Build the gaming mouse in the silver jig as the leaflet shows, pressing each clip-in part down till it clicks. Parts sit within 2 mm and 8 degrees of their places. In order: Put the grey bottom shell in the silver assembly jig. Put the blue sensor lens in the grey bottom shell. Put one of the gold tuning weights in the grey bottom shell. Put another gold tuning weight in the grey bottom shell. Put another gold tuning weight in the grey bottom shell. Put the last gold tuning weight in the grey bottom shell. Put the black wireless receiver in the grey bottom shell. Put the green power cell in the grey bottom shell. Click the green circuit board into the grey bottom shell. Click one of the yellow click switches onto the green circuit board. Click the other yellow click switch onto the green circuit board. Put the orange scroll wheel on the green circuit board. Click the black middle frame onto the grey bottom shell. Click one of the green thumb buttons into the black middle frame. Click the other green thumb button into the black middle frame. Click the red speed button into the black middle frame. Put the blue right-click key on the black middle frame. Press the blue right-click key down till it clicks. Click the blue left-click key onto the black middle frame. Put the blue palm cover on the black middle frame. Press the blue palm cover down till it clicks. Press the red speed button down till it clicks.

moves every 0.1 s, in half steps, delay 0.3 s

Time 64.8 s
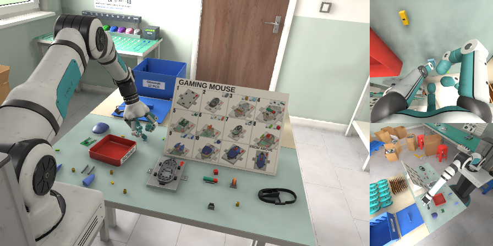C530 R468661497533592481594469515020t500501646i525492608m516522609r484522609l474491608e439547424

R491502513
R489502513t500493503
R489502515
R491502515t500494502
R491502513
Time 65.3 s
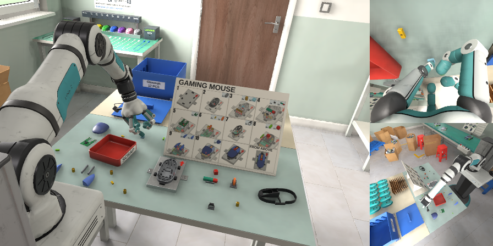C530 R466661502533592481594469515020t500500647i525492608m516522609r484522609l474491608e438551426

R493502511
Rt500495502
hold
hold
Rt500496503
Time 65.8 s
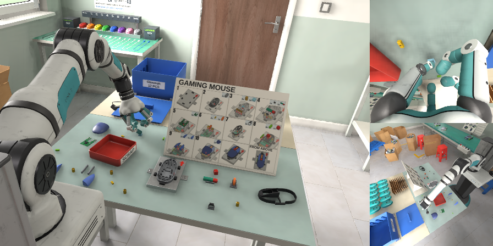C530 R463661506533592482594469515020t500499646i525492608m516522609r484522609l474491608e437555427

R500496498t500493505
R498488498t500493504
R496476500t500497502
R490466503
R488460505t500505498
R488462505t500505497
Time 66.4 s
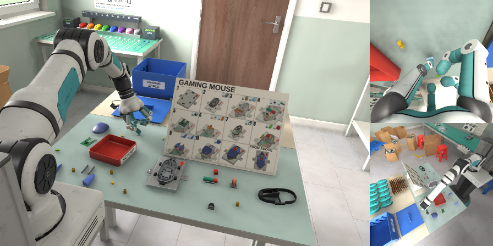C530 R462659506533592482594469515024t500494650i525492608m516522609r484522609l474491608e436554427

R490472503
R496486500
Rt500501500
hold
R502498498
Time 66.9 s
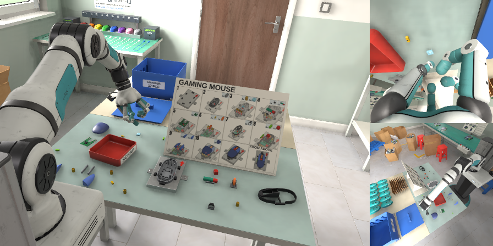C530 R459651508533593482594469515020t500499647i525492608m516522609r484522609l474491608e435551426

hold
hold
hold
R520488500500498500500
R543480506498496502500
R571484512496488504500
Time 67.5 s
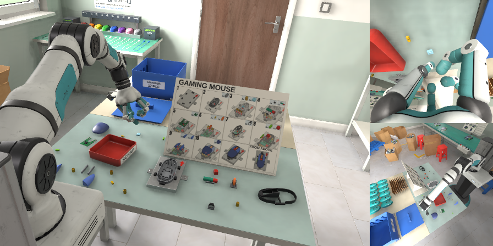C530 R459651508533592482594469515020t500500647i525492608m516522609r484522609l474491608e435551426

R596494515494480505500
R608502516492478505500
R601506511492480503500
R562508480496486500500
R520508450
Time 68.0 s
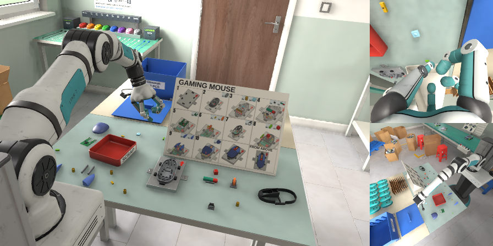C530 R480649512532593482592474529020t500500647i525492608m516522609r484522609l474491608e445558427

R500502438
R499500444500500500500
R501498464
R501498484
hold
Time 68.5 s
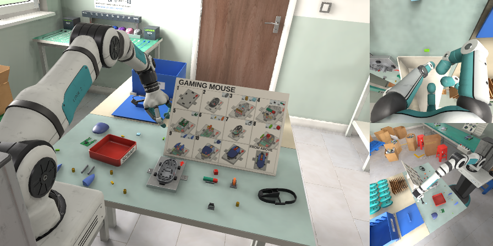C530 R488651501533593482590474535020t500500647i525492608m516522609r484522609l474491608e448547423

hold
hold
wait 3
R502512498
R502526498
R502532498
